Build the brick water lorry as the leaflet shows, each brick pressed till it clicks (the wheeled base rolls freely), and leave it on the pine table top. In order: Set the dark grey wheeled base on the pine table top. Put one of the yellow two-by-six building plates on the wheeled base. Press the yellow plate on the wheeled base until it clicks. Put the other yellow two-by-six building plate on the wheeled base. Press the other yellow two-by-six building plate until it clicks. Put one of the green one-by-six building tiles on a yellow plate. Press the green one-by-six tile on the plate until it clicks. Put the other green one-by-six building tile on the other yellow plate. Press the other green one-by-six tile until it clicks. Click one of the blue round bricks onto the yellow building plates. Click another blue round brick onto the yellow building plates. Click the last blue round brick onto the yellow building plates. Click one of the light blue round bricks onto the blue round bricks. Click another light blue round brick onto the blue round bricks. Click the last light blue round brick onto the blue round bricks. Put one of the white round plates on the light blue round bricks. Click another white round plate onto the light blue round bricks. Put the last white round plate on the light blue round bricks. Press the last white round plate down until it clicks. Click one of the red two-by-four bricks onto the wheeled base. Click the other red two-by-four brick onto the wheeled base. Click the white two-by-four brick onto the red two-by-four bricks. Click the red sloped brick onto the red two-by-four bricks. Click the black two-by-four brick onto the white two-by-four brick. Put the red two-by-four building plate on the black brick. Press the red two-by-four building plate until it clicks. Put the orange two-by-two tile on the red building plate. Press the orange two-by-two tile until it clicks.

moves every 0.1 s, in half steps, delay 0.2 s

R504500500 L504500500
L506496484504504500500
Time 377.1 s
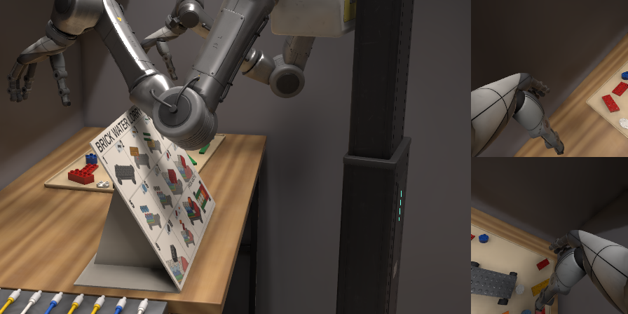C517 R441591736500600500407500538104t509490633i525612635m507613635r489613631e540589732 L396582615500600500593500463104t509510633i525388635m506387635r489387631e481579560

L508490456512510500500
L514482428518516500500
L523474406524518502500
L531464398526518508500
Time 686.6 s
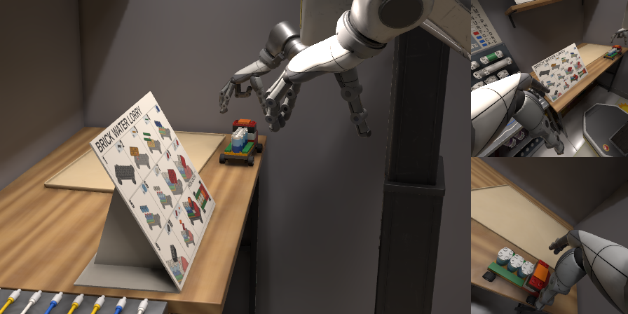C517 R507612720500600500402500521104t509490633i525613635m507611635r489543572e619544732 L531559482515594530590500456104t509510633i525388635m506387635r489387631e612545501

hold
R502522504t501506501i500495501m500496500e478514507
R502542504t501509501i500492501m500492500
R502542504t502511500i500489500m500489500
R502530501t502511500i500490500m500489500
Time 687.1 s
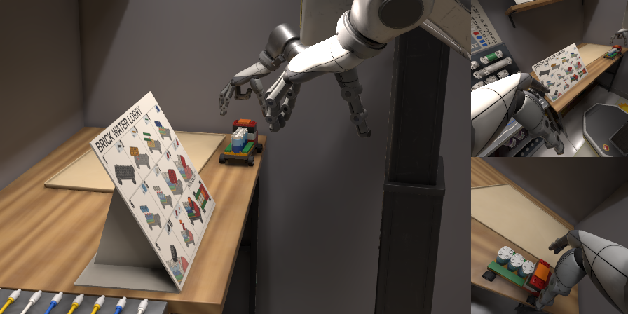C517 R507614720500600500402500521101t509493634i525610636m506610635r489543572e619544732 L531559482515594530590500456104t509510633i525388635m506387635r489387631e612545501

R503524500t500502500i501500500m500497500
R504522501t501516501i500493501m500490500r500500498
R503520503t500502500i500498500m500498500r500500499
R503518503t500502499i500498499m500497500
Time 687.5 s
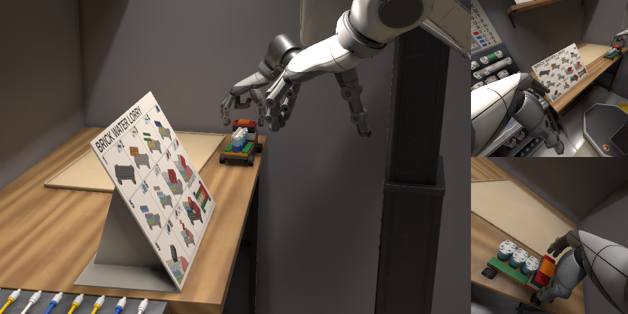C517 R507621720500600500402500521082t511503634i526601636m506600635r489543572e618549730 L531559482515594530590500456104t509510633i525388635m506387635r489387631e612545501

R503512503t499495499i500499499r500500501
R503506500t500507500i500498500m500495500r500501500
Rt500500501i500498500m501500500r500500501
Rt500499500
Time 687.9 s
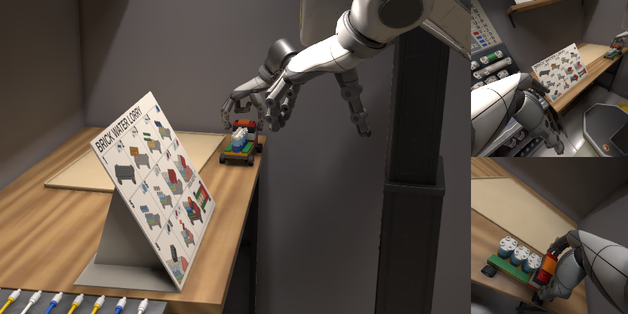C517 R507623720500600500402500521074t511506634i526597635m506596635r489543571e618550729 L531559482515594530590500456104t509510633i525388635m506387635r489387631e612545501

Rt500498500m500499500
Rt500497499i500497500m500495500
Ri500495500
Ri500495500m500495500
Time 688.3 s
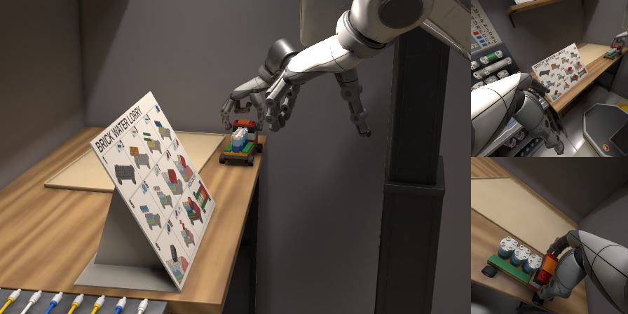C517 R507623720500600500402500521072t511507634i526596635m507594635r489543572e618551728 L531559482515594530590500456104t509510633i525388635m506387635r489387631e612545501

Ri500495500m500495500
Ri500495500m500495500
Ri500495500m500495500
Ri500495500m500501500
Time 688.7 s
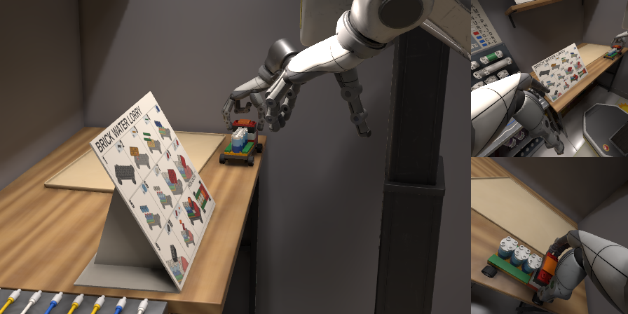C517 R507623720500600500402500521067t511505633i525589635m507588635r489543572e618551728 L531559482515594530590500456104t509510633i525388635m506387635r489387631e612545501

Ri500495500m500501500
Rt500503501i500499500m500499500
Rt501509501i500498500m500495500r500500499
Rt501516500i499494499m500492499r500500497
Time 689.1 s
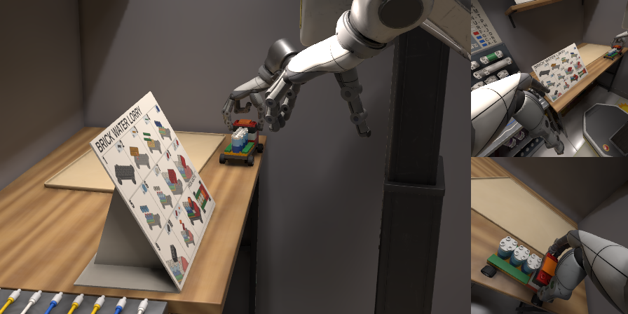C517 R507623720500600500402500521065t511505633i526585635m507587635r489543572e618551728 L531559482515594530590500456104t509510633i525388635m506387635r489387631e612545501

Rt501523498i499490499m500490498
Rt501523498i499489499r500500497
Rt501523497i499488498m499488497r500500497
Rt501523497r500500497
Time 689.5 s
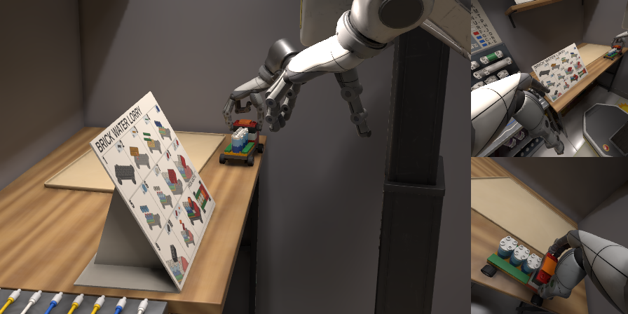C517 R507623720500600500402500521059t512509634i525584635m507584635r489543569e618551728 L531559482515594530590500456104t509510633i525388635m506387635r489387631e612545501

Rt501523497r500500497
Rt501523497r500501497
R500502503500498500500t501523497r500501497
R490498505500492500500t501523497r500501497
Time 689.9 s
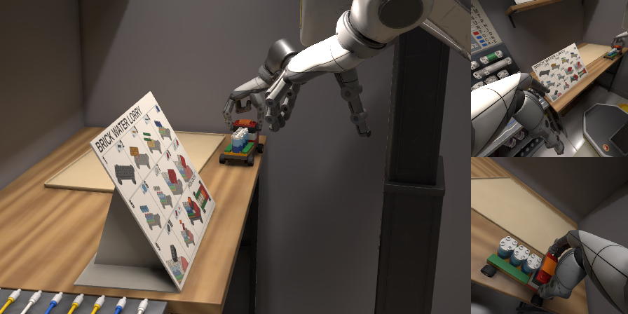C517 R507623720500600500402500521058t512509634i525584635m507584635r489543565e618551728 L531559482515594530590500456104t509510633i525388635m506387635r489387631e612545501

R481496507500488500500t501524498r500501497
R478502507500488500500t501524498
R481506507499490502500t501524498r500501499
R490504505499494502500t501524498r500502499
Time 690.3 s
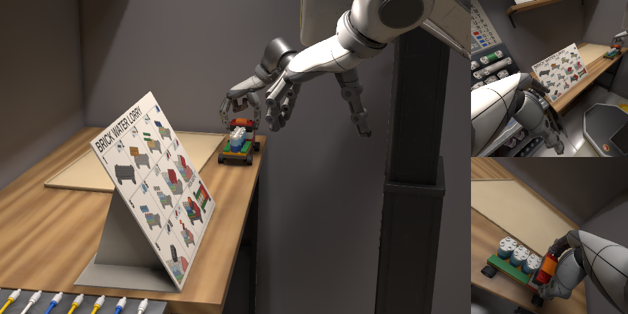C517 R504623721500600500401500515058t512509634i525584635m507583635r489545561e615549731 L531559482515594530590500456104t509510633i525388635m506387635r489387631e612545501

Rt501524498m500490498
R503502500500500500500t500524498
Rt500524498
Rt500524497
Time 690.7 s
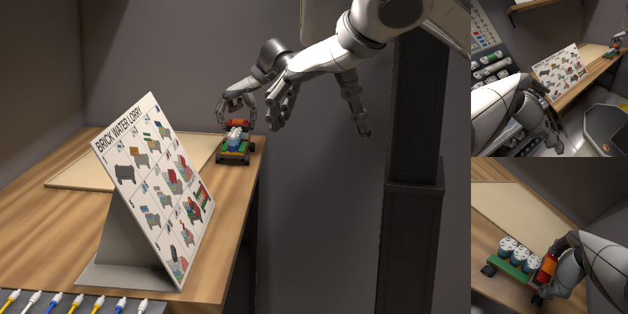C517 R502623721500600500401500511058t512509634i525583635m507583635r489547560e612548734 L531559482515594530590500456104t509510633i525388635m506387635r489387631e612545501

Rt500524497
Rt500524497
Rt500524497
Rt500519498i500491499m500492498
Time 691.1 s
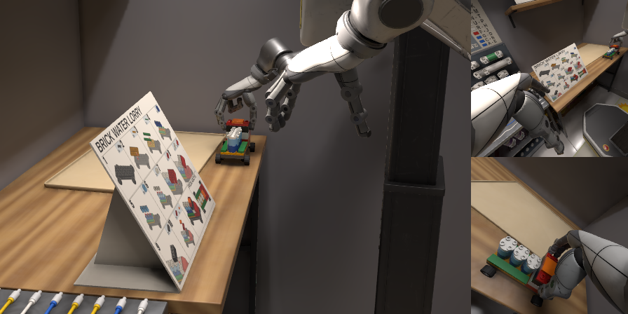C517 R501623721500600500401500511058t512509634i525583635m507583635r489547560e612548734 L531559482515594530590500456104t509510633i525388635m506387635r489387631e612545501

Rt500507500i500497500m500497499
Rt500499500i500501500m500501500
hold
Ri500501500m500501500
Rt500499500i500501500m500501500
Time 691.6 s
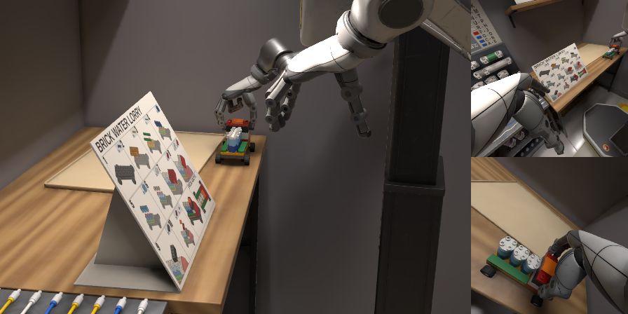C517 R501623721500600500401500511060t512508634i526584635m507584635r489547560e612548734 L531559482515594530590500456104t509510633i525388635m506387635r489387631e612545501

Rt500498500i500503500m500503500
Rt499495500i500508500m500508500r500499503
Rt499493500i500512500m500512500r500499505
Rt499492500i500513500m500513500r500499506
Rt499491500i500512500m500513500r500499506
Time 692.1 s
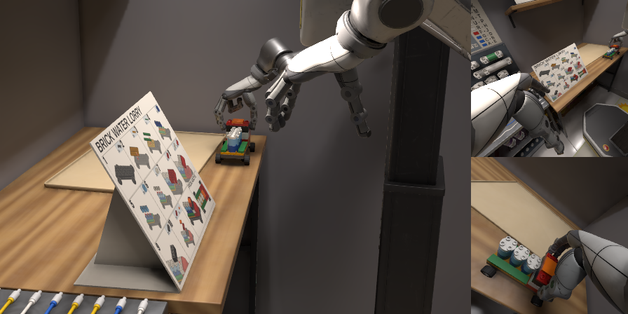C517 R501623721500600500401500511067t511505634i526588635m507588635r489547561e612548734 L531559482515594530590500456104t509510633i525388635m506387635r489387631e612545501

Rt499491499i500511500m500512500r500499505
Rt499493499i500511500m500511500r500498504
Rm499508500r500498503
hold
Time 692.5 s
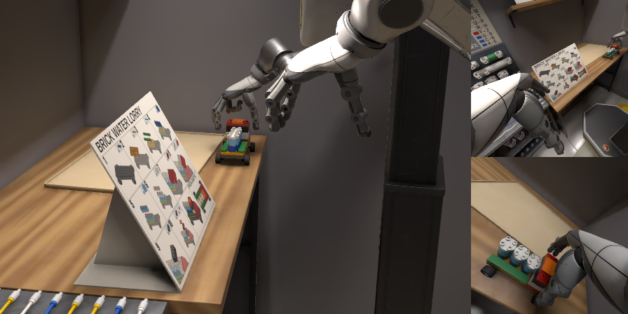C517 R501623721500600500401500511095t509494634i526605635m507605636r489545568e612548734 L531559482515594530590500456104t509510633i525388635m506387635r489387631e612545501

Ri500501500
hold
hold
hold
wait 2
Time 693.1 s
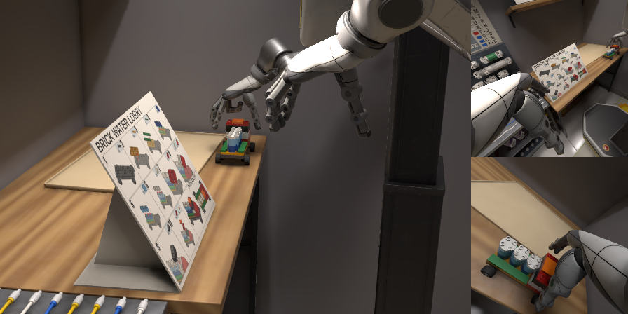C517 R501623721500600500401500511104t509490633i526613635m506612636r489543571e612548734 L531559482515594530590500456104t509510633i525388635m506387635r489387631e612545501

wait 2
R503492503
R503480503
R503470500
R504462501
R507446498
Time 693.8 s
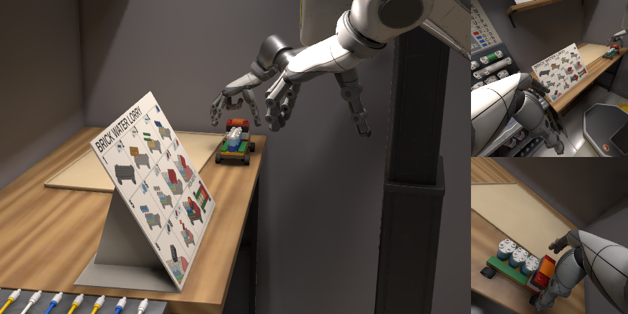C517 R501620721500600500401500511104t509490633i526612635m506612636r489543571e612547735 L531559482515594530590500456104t509510633i525388635m506387635r489387631e612545501

R512432489
R521434476
R532444464
R532460461
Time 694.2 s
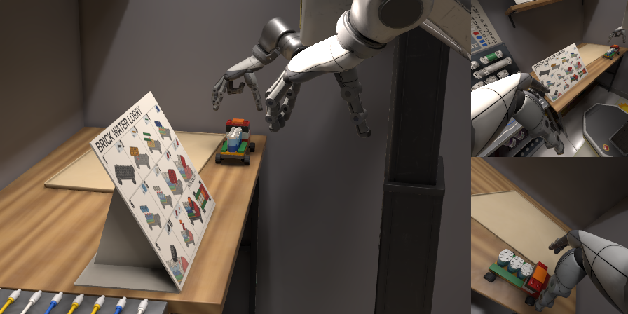C517 R503607719500600500401500511104t509490633i526612635m506613636r489543571e614539739 L531559482515594530590500456104t509510633i525388635m506387635r489387631e612545501

R526476470
R517490483e485498511
hold
hold
